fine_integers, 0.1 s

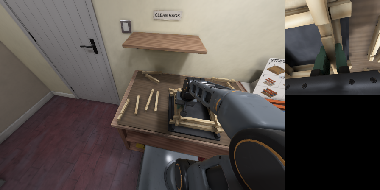R 392 22 928, 12 0 -99, 0 100 0, 15. Base. Camera 17 182 1398, 66 13 -74, 20 -98 0
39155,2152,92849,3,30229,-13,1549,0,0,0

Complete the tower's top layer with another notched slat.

39152,2160,92747,7,30236,-29,4079,-5,0,0
